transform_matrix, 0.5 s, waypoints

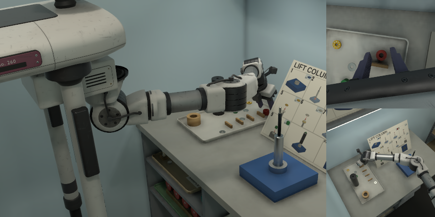R 957 170 43, 43 14 -89, 31 -95 0, 41. Base. Camera -106 -1036 819, 40 81 -43, 87 -48 -8
matrix: 0.848 0.312 0.429 0.957 0.279 -0.950 0.139 0.170 0.451 0.002 -0.893 0.043; gripper: 0.041
base: 0.000 0.000 0.000

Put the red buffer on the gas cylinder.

matrix: 0.849 0.311 0.428 0.956 0.279 -0.950 0.139 0.170 0.450 0.002 -0.893 0.023
